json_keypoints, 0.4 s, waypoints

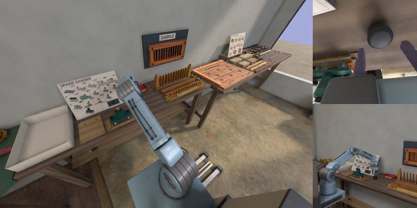R 722 -49 58, 0 1 -100, 1 -100 -1, 67. Base. Camera 10 141 682, 61 -38 -70, -53 -85 0
{"arm": {"points": [722.4, -50.3, 178.1, 721.9, -5.7, 58.5, 723.0, -93.1, 57.8]}, "base": [0.0, 0.0, 0.000]}

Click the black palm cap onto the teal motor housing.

{"arm": {"points": [724.3, -55.3, 136.9, 723.6, -11.0, 17.1, 725.0, -98.4, 16.7]}}
